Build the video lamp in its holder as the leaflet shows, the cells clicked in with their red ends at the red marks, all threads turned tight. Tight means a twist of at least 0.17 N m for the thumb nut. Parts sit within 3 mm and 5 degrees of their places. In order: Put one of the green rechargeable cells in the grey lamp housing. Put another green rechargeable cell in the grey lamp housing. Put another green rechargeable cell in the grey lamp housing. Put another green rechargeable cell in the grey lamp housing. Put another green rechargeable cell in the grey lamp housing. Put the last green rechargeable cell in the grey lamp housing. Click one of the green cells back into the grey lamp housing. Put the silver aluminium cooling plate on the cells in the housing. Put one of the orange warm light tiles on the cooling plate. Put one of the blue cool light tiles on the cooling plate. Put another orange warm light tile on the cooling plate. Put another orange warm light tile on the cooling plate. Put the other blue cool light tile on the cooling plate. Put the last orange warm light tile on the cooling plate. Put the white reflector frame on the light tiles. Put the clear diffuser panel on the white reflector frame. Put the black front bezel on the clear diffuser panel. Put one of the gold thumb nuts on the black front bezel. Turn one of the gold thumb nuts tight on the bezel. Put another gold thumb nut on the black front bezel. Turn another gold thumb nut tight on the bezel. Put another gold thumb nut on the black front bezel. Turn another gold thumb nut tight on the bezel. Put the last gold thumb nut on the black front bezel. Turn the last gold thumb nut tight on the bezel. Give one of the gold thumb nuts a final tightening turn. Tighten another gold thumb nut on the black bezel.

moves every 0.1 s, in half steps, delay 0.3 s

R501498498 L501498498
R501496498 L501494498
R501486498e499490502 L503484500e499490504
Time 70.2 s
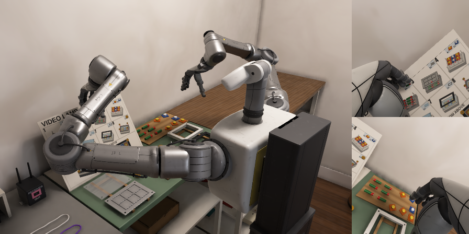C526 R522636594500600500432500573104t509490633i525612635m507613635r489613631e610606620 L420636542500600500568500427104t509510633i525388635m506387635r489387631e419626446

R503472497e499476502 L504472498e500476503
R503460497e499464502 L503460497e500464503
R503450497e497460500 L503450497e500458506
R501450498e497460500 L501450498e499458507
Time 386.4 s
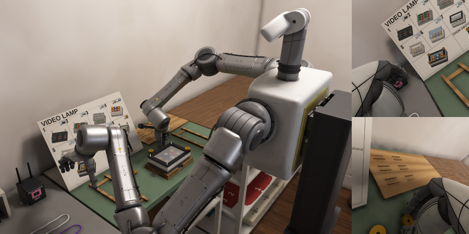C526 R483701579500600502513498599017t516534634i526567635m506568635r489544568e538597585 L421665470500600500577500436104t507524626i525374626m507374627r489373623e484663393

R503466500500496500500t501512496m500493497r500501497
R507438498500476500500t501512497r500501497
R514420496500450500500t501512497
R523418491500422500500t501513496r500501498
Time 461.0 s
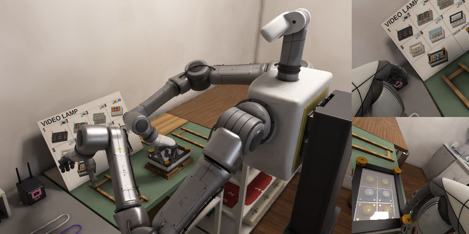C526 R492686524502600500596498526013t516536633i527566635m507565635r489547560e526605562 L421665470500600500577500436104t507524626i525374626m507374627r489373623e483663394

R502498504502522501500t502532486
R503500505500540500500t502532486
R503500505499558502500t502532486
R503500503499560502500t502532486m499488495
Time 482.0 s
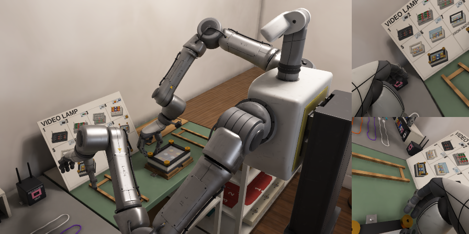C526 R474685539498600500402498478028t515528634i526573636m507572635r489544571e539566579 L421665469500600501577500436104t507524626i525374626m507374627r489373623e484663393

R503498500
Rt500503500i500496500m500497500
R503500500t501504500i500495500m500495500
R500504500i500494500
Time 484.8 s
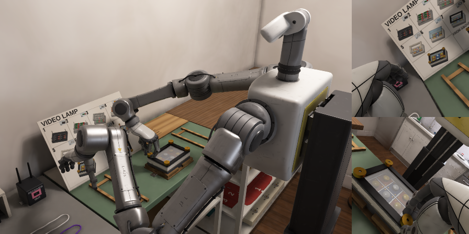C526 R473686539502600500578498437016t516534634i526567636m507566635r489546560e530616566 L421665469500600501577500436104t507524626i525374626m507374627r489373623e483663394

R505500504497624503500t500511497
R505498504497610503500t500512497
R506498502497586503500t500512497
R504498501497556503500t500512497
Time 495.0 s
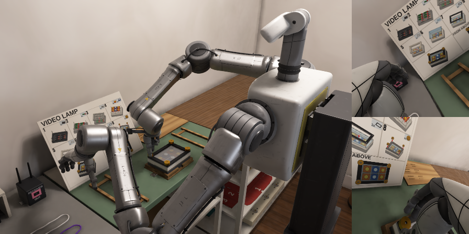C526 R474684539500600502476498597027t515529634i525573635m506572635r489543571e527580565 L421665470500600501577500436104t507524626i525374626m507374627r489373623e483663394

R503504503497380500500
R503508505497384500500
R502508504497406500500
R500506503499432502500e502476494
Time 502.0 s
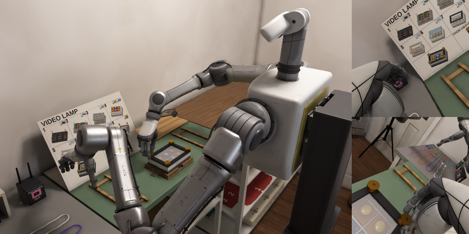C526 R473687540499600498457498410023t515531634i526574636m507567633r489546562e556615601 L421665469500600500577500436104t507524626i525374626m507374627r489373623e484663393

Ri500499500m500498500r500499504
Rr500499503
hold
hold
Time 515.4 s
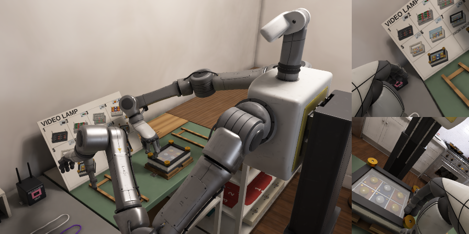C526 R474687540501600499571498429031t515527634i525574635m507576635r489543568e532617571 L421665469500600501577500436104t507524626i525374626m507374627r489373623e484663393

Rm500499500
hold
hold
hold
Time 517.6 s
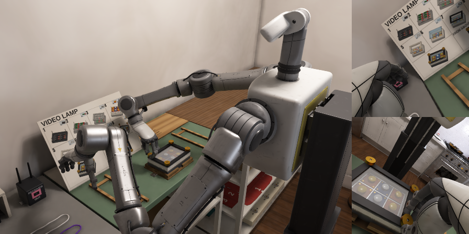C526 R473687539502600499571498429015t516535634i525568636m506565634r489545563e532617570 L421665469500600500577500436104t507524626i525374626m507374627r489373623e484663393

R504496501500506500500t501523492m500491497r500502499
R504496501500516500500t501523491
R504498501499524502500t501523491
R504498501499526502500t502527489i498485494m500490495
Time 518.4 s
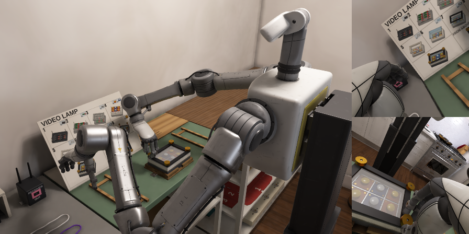C526 R473687539501600498556498417014t516535634i526566635m507565635r489547560e535618576 L421665470500600500577500436104t507524626i525374626m507374627r489373623e484663393

R507498501499520502500t503533485m498489495
Rt503533485
R507496501500504500500t503532486m499492496
Rt503532486
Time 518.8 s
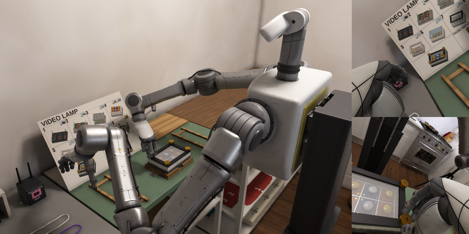C526 R473687539501600498541498409012t516535634i528566635m507562633r489547560e539619581 L421665469500600501577500436104t507524626i525374626m507374627r489373623e484663393

Rt503533485i495481493
Rt505542477i494476489m500489494
Rt505544475i494474488m500487493
R510498501t505544475
Rt505544475i496471487
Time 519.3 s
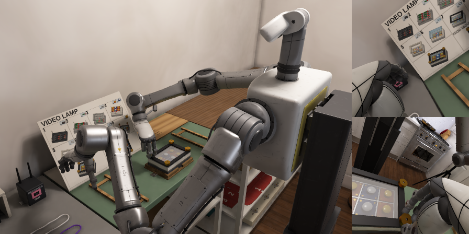C526 R473687539500600498540498408011t516536633i528567635m506560633r489547560e539619581 L421665469500600500577500436104t507524626i525374626m507374627r489373623e484663393

Rt506543476i505474490m500488493
Rt506542476
R517498501501506498500t505541477m500498499
R517498501500514500500t506541477
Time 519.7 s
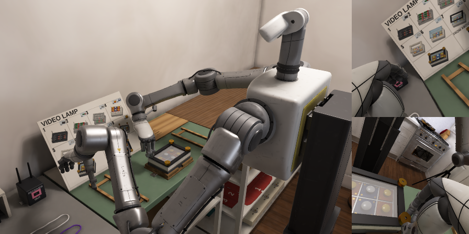C526 R472686539500600498539498408004t517538633i526569636m506549627r489547560e539618581 L421665469500600501577500436104t507524626i525374626m507374627r489373623e484663393

R516500500500520500500t505541477i490475490
R516500500500522500500t505541476
R516500500501522498500t505541477i490475489
R514500499498522499500t505541476i492473488
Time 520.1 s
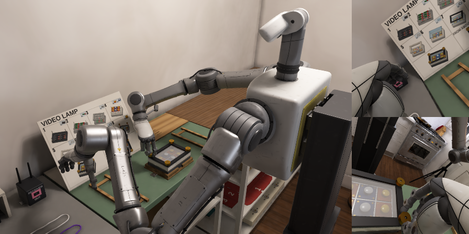C526 R472686539500600498531498405003t517539633i531568636m506548626r489547560e541619584 L421665470500600500577500436104t507524626i525374626m507374627r489373623e484663393

R513500497498518499500t506541476
Rt505541477
Rt505540477
Rt505540477
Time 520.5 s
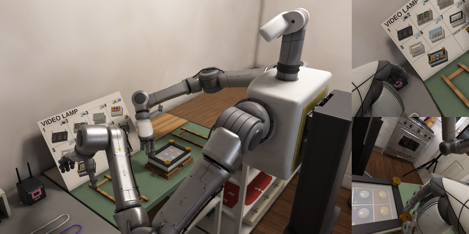C526 R473686540500600498517498402003t517539632i529570636m506548626r489547560e544619588 L421665470500600500577500436104t507524626i525374626m507374627r489373623e484663393

Rt505540478i493474489
R511502496t502520492i496487496
R508502496t500499500i500500501m500501500
R506500500i500501500
R504498501
R503498503t500501499i500501499m500502500
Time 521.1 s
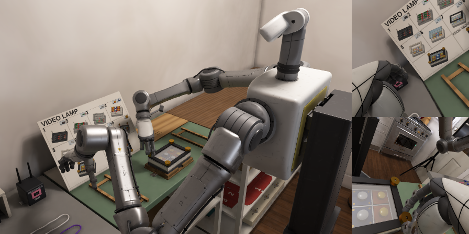C526 R473686540500600498516498401005t516537633i529570637m506547626r489547560e544619588 L421665470500600500577500436104t507524626i525374626m507374627r489373623e484663393

Rt500500499i500501499m500503500
R503494500t499496499i500504499m501509502r500499501
R501490498t498491501i499506499m501521507r500498505
R501484498i497505500m501521508r500497507
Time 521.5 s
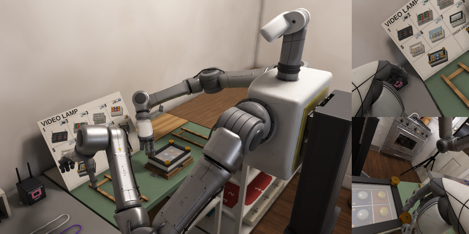C526 R472686540501600498516498401008t516536632i529573636m506549626r489547560e544619588 L421665469500600500577500436104t507524626i525374626m507374627r489373623e484663393

R501484498t499495502i497500500m500517507r500498507
R501488498500486500500t500499501i498497500r500499506
R501492498500464500500i499496500m500502501
R501496498502440501500
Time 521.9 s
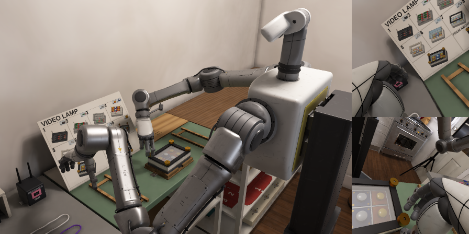C526 R472684540501600498516498401031t515527634i527578636m507572634r489544567e544618588 L421665469500600500577500436104t507524626i525374626m507374627r489373623e484663393

R501500498502416501500r500500501
R505502497500410500500
R509504495501416498500
R511506499503442500500
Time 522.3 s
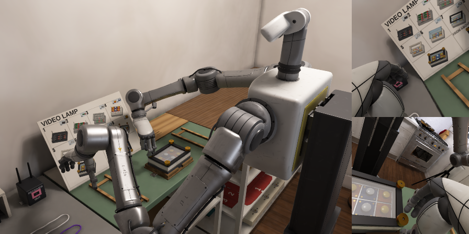C526 R472684540500600498554498416030t515528634i526574636m507574635r489544571e535616576 L421665470500600500577500436104t507524626i525374626m507374627r489373623e484663393

R511506499503470500500
R510504501
hold
hold
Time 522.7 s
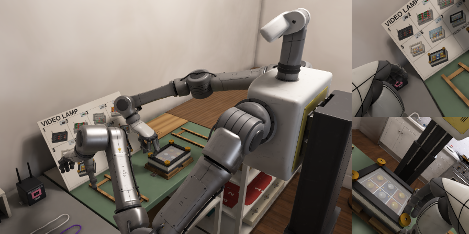C526 R473685539501600498585498447030t515528634i526574636m507574635r489544571e528615564 L421665469500600501577500436104t507524626i525374626m507374627r489373623e484663394

hold
hold
hold
R506498500
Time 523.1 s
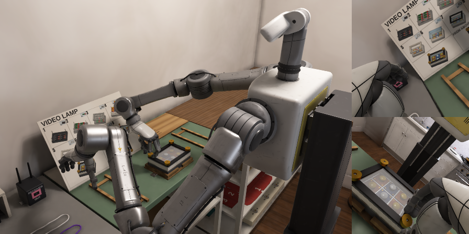C526 R473686539502600499585498447030t515528634i526574636m507574635r489544571e528615563 L421665469500600500577500436104t507524626i525374626m507374627r489373623e484663394

hold
R506498500
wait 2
Ri500499500
R506500500t500503500i500496500m500496500
R507502498t501504500i500495500m500495500
R507502498t501504500i500494500m500495500
R507502501t501504500i500494500m500495500
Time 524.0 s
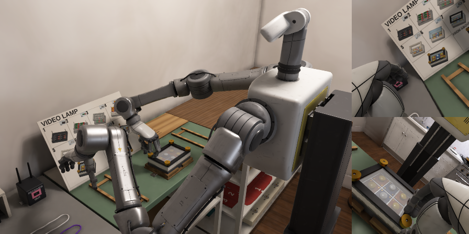C526 R473686539502600499585498447028t515528634i526572636m507573635r489544571e528615564 L421665469500600500577500436104t507524626i525374626m507374627r489373623e484663393

Ri500494500m500495500
Rt500499500i500500499m500495500
Rt501509498i499494498m500496498
Rt503528490i497486495m499489494r500500497
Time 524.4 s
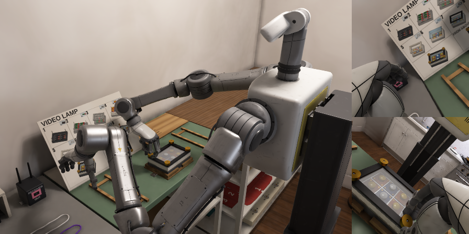C526 R474687539502600499585498447019t515531634i526566636m507567636r489544571e529616564 L421665469500600500577500436104t507524626i525374626m507374627r489373623e484663393

Rt505542480i496478491m499481489
Rt505541480m499482490r500500497
Rt505541480i496477490m499481490r500500497
Rt506544477i495475489m498479489r500500497
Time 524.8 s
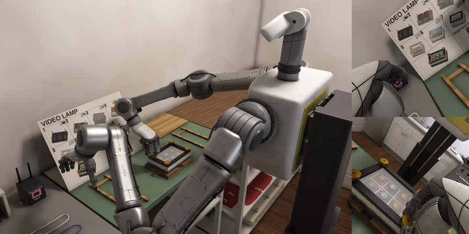C526 R474687539502600499585498447015t516534634i526565635m507565635r489544569e529616564 L421665469500600500577500436104t507524626i525374626m507374627r489373623e484663394

Rt506545476i494475489r500500497
Rt506545476r500501497
R507496501500502500500t506545475i493474488m500485491r500501497
R509496502500512500500t506545475i492474488m501486492r500501497
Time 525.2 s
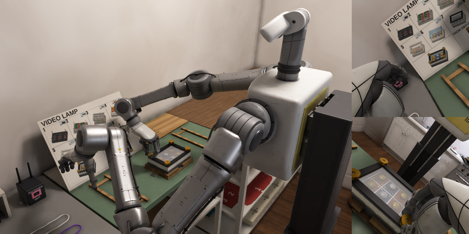C526 R473687539502600499585498447012t516535634i528565635m505560633r489544565e529616564 L421665469500600501577500436104t507524626i525374626m507374627r489373623e484663393

R510498503500522500500t506544476m502491495
R512498505500528500500t506544475i490472486m501505504r500501498
R513498506500528500500t506544475i491470485m501507505
R513498506500518500500t506544475i492469485r500502499
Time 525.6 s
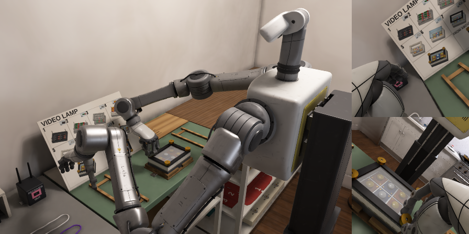C526 R473687538502600499581498441004t516536633i529566636m505548626r489545562e529616566 L421665469500600501577500436104t507524626i525374626m507374627r489373623e484663393

Rt506543476i493472488m500496498
Rt506543476
Rt506543476i491474489
Rt504535484i489482492m500497498
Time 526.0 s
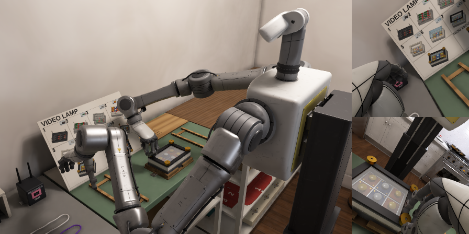C526 R473686538501600498573498431005t516536633i530566636m506550627r489547560e531617570 L421665469500600501577500436104t507524626i525374626m507374627r489373623e484663393

R512498502t501512496i494494498m500499499
R507498501t500499500i500501500m500501500
R504498498i502500500
R503498497m500502501
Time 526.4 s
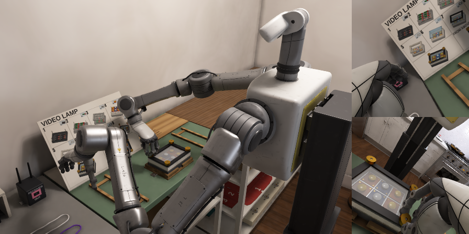C526 R473686538501600498572498431005t516536633i531566636m505549627r489547560e531617570 L421665469500600501577500436104t507524626i525374626m507374627r489373623e484663393

Rt500500499i500501500m500503501
R504496498t500498499i500503499m500505501
R504486498t499495500i498507499m500513504r500498503
R504476498t499492501i497508500m501521507r500497507
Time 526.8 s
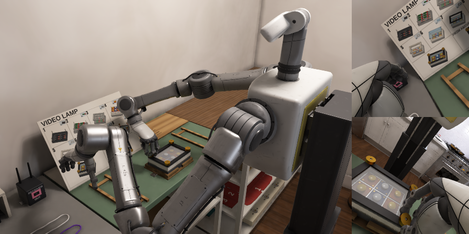C526 R473686538502600499572498431009t516533633i533567636m505550627r489547560e531617568 L422665470500600500577500436104t507524626i525374626m507374627r489373623e484663394

R509474495499492502500t499495501i495506500r500497507
R520480488499482502500m501510504r500499506
R542488472500460500500i496500500m501504501r500500504
R561496455501436498500m500502501r500500503
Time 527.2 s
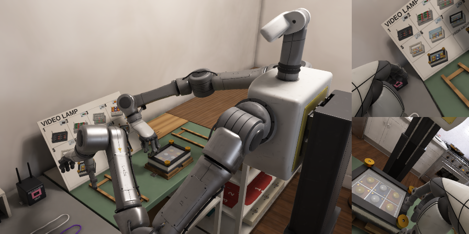C526 R473683538501600499574498432030t515526634i530575635m506570633r489544566e531615569 L421665469500600500577500436104t507524626i525374626m507374627r489373623e484663393

R573500444500424500500
R575502445500424500500
R556504461500442497500m500501500
R535504477500464497500
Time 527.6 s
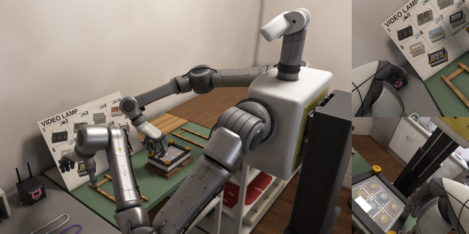C526 R484682529501600499594499467032t515526634i526575635m506574635r489544571e530611570 L421665469500600500577500436104t507524626i525374626m507374627r489373623e484663393

R519502490498484499500
hold
hold
R503498500
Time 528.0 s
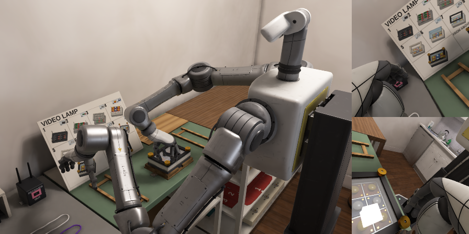C526 R492683524501600500600499497032t515526634i526575635m506575635r489544571e529609568 L421665469500600501577500436104t507524626i525374626m507374627r489373623e483663394

hold
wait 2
R502498501
hold
hold
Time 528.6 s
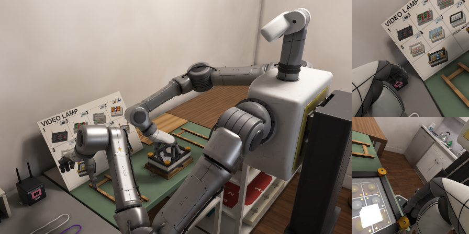C526 R492683523502600499600498497032t515526634i526575635m506575635r489544571e529609568 L421665469500600501577500436104t507524626i525374626m507374627r489373623e484663394

hold
R504504498t500502500i500497500m500497500
R507510498t501504500i500496500m500495500
R507514498i500495500
R506516500t501503500i500495500m500495500
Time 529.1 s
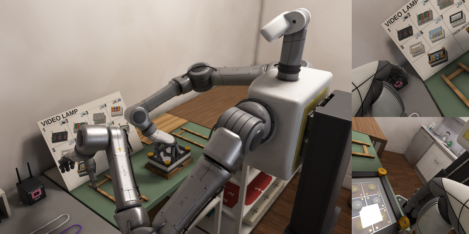C526 R492683523502600499600498496031t515527634i526574635m506574635r489544571e529609568 L421665469500600500577500436104t507524626i525374626m507374627r489373623e484663394

Rt500503500i500495500m500495500
R503502500i500495500m500495500
Rt500503500i499500500m500495500
Rt501503501m500495500
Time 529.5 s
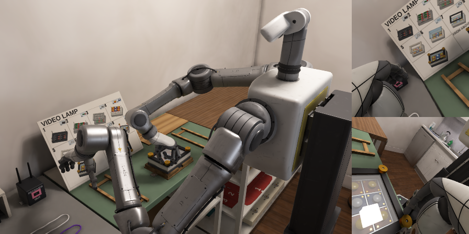C526 R492686523502600499600498496021t515531634i526568635m506568635r489544571e529611568 L421665469500600500577500436104t507524626i525374626m507374627r489373623e484663394

Rt500506499i499495499m500497499
Rt502521493i498486496m500490495r500500498
Rt503530487i498482494m499485492r500500497
Rt503529488r500500497
Rt503532487i497480493m499484492r500500497
Rt504535484i495477491r500500497
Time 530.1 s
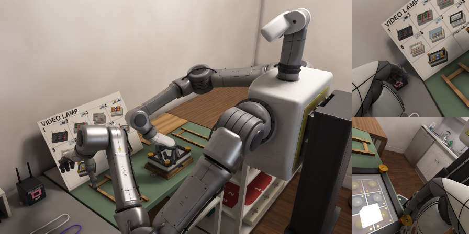C526 R492686523502600499600498497014t516534634i526566636m506564635r489544569e529611568 L421665469500600500577500436104t507524626i525374626m507374627r489373623e484663394

R505498504502502501500t505540480i494474489m500485492r500500497
R505498507502512501500t505540480m500486493r500501497
R505498507500522500500t505541479i496472488m501486493r500501497
R505498507500528500500t505542479r500501497
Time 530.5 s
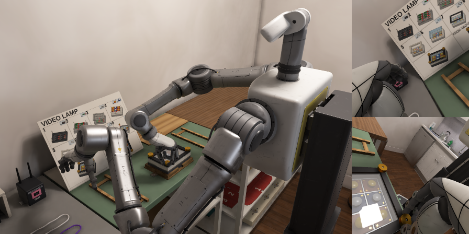C526 R492687523502600500600498496011t516535634i525567636m505559633r489544565e529611568 L421665469500600501577500436104t507524626i525374626m507374627r489373623e483663394

R504500508500528500500t505542478
R504500511500518500500t504542478r500501498
Rt504542478m497488493
Rt504542478r500501499
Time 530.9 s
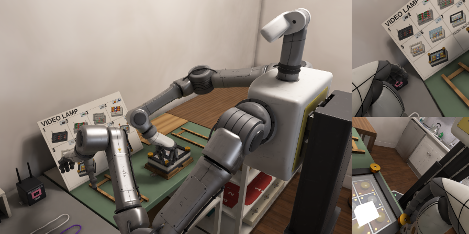C526 R492686522502600499598498479010t516535634i523566636m508557633r489545562e531613570 L421665469500600501577500436104t507524626i525374626m507374627r489373623e483663394

Rt504542478m498490495
Rt502532486i500476490m500501501
R508498506t500511497i501492498m500505503
R506500502t500499500i499500500m500505503
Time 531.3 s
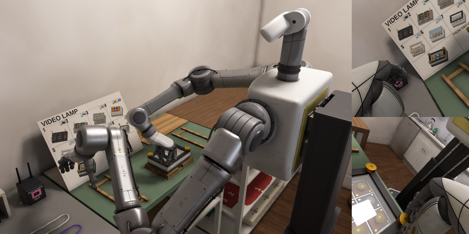C526 R492686522502600499597498477004t516536633i522567636m505546627r489546560e531613571 L421665469500600501577500436104t507524626i525374626m507374627r489373623e483663394

R503500500m500504502
R503500497t500500499i499500499m500504501
Ri499501499
R504496498t500498500i499503500m500506502
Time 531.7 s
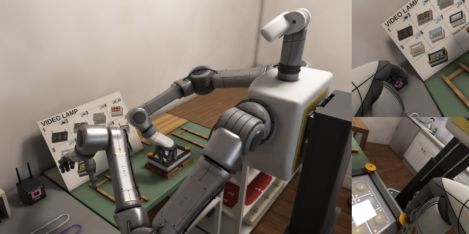C526 R492686522502600499597498476010t516533634i523568637m505550630r489546560e531613570 L421665470500600500577500436104t507524626i525374626m507374627r489373623e483663394

R503486500t499495500i500506500m501514503r500498503
R503478500t499491501i502508500m501519504r500499506
R505474504t498491500i503509499m501519503r500499507
R506472508t498491500i502509500m501515502r500499506
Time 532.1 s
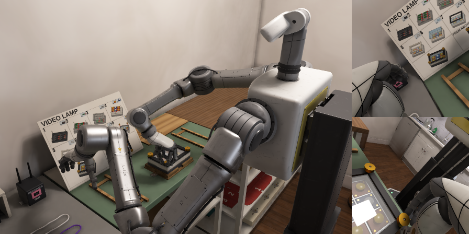C526 R492686522502600499597498476018t515531634i522572636m505558632r489546561e531613570 L421665470500600500577500436104t507524626i525374626m507374627r489373623e484663394

R506480508t499493500i501508500m501511501r500499505
R505488507i501504500
Ri501501500
Rr500500501
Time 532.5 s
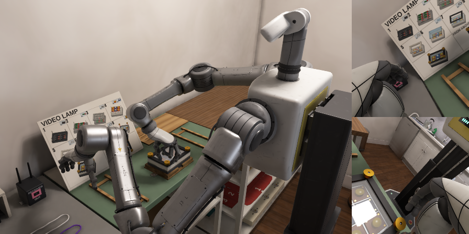C526 R492681523502600499597498476045t514520634i525583636m507580635r489544569e531610572 L421665469500600500577500436104t507524626i525374626m507374627r489373623e484663394

Rm500501500
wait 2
Rt499497501i499504501m499495498
Rt498489502i496513502m498478486
Rt496480500i494522500m499470469
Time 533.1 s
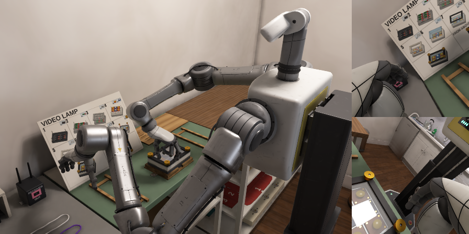C526 R492680523502600499597498476050t513518634i526584636m507584635r489544571e531609573 L421665469500600500577500436104t507524626i525374626m507374627r489373623e484663394

Rt497477498i494522497m501472455
Ri494514497m502487463
Rm501496479
Rm500499492
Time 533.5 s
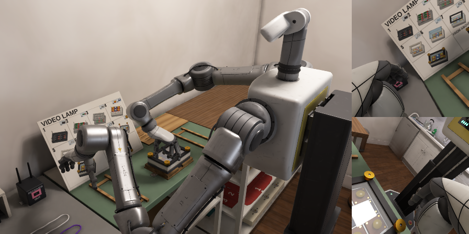C526 R492680523502600499597498476064t510498635i520606636m506551602r489544571e531609573 L421665469500600500577500436104t507524626i525374626m507374627r489373623e484663394

Rt500499500
hold
Rt500503500i500494501
Rt501507501i500491501
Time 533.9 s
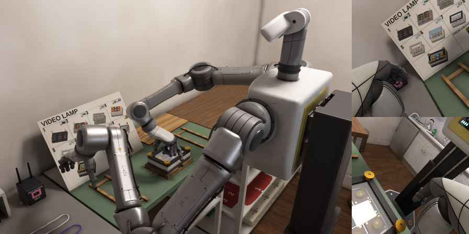C526 R492680523502600499597498476073t509490633i516612634m507547581r489544571e531609573 L421665469500600500577500436104t507524626i525374626m507374627r489373623e484663394

Rt501510501i500489501
Rt501509500i500490500
Rt501506500i500490500
Ri500490500
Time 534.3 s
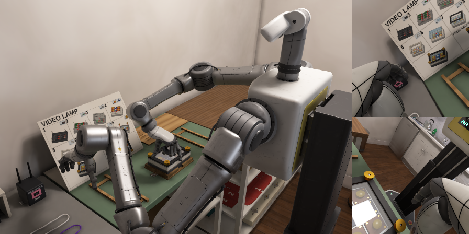C526 R492680523502600499597498476063t510496634i516603635m507547580r489544571e531609573 L421665469500600500577500436104t507524626i525374626m507374627r489373623e484663394

Rt500502499i500490500
Rt501506500i500489500
Rt501509500i500489500
Rt502510500i500495500
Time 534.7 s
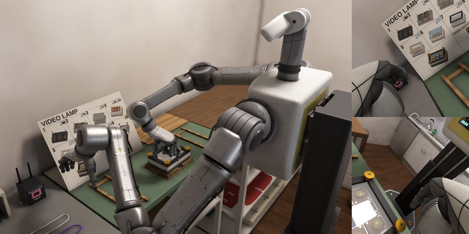C526 R492680523502600499597498476049t511503634i516589635m507547580r489544571e531609573 L421665469500600500577500436104t507524626i525374626m507374627r489373623e484663394

Rt502510500i500495500
Rt502509500i500496500
Rt501509500
Rt501504500i500499500
